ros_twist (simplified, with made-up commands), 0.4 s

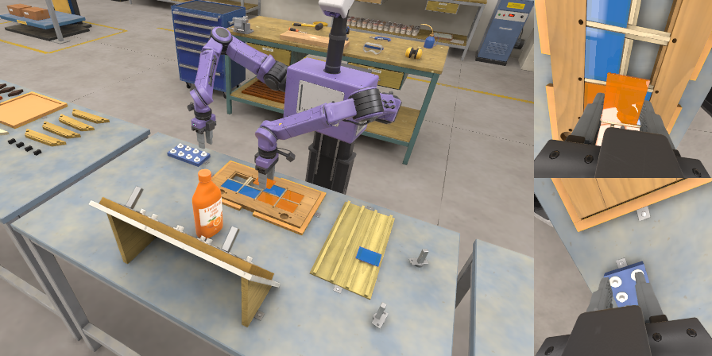R 438 -349 107, 0 0 -100, 100 -1 0, 35. L 447 -25 68, 0 1 -100, -99 -13 0, 52. Base. Camera 1292 537 865, -66 -44 -61, -58 82 4

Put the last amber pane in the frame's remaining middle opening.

right_twist: {linear: {x: 0.000, y: 0.000, z: 0.000}, angular: {x: 0.00, y: 0.00, z: 0.00}}
right_gripper: {position: 0.035}
left_twist: {linear: {x: -0.023, y: -0.073, z: -0.064}, angular: {x: -0.01, y: 0.00, z: 0.02}}
left_gripper: {position: 0.046}
cmd_vel: {linear: {x: 0.000, y: 0.000}, angular: {z: 0.000}}
